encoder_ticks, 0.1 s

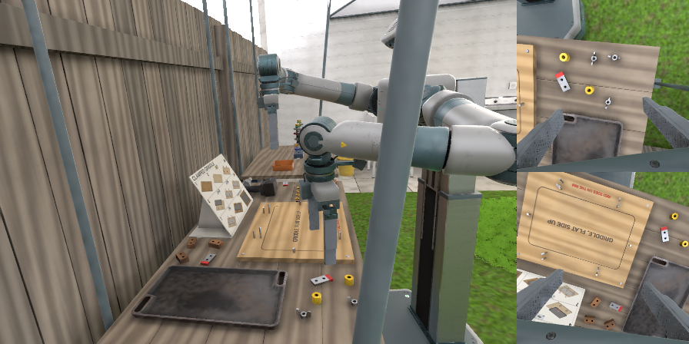R joints 105 2 -84 84 -75 98 -96, 555 105 1175, 0 0 -100, 0 100 0, 128. L joints 48 82 -43 110 93 -94 31, 462 522 1005, -1 -12 -99, -10 99 -11, 128. Torso joints 751. Base. Camera 566 1193 1372, 5 -96 -27, -100 -3 -8
3246,2076,1090,3008,1191,3160,953,128,2591,2986,1557,3297,3106,978,2402,128,751,0,0,2048

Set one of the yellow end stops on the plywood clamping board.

3246,2076,1090,3008,1191,3160,953,128,2677,2971,1437,3280,3089,1009,2406,128,751,0,0,2048
